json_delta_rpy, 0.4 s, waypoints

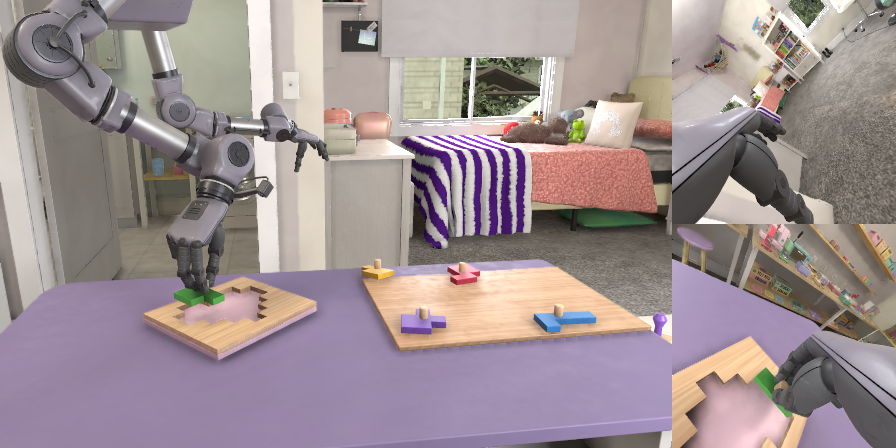R -12 -443 80, -1 1 -100, -78 -62 0, 6, tips 15 37 124, 21 58 125, 5 57 125, -12 43 55, -28 41 51. L 550 342 127, 23 27 -94, -96 -12 -26, 96, tips 15 12 123, 26 -105 124, 5 -106 125, -16 -106 122, -40 -102 103. Base. Camera -202 -1284 413, 44 85 -27, 89 -46 -1

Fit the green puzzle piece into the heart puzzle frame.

{"right": {"position": {"x": -1.1, "y": -2.1, "z": 0.3}, "rotation": {"roll": -0.1, "pitch": 0.2, "yaw": 0.0}, "grip": 0.00, "thumb": {"thumb_x": 2.0, "thumb_y": 12.0, "thumb_z": -3.9}, "index": {"index_x": -1.0, "index_y": -7.7, "index_z": -2.8}, "middle": {"middle_x": 0.0, "middle_y": -5.9, "middle_z": -3.0}, "ring": {"ring_x": 0.1, "ring_y": 0.0, "ring_z": -0.1}, "little": {"little_x": 0.4, "little_y": -0.8, "little_z": -0.1}}, "left": {"position": {"x": -1.3, "y": -1.6, "z": -0.6}, "rotation": {"roll": -0.3, "pitch": 0.0, "yaw": -0.1}}}
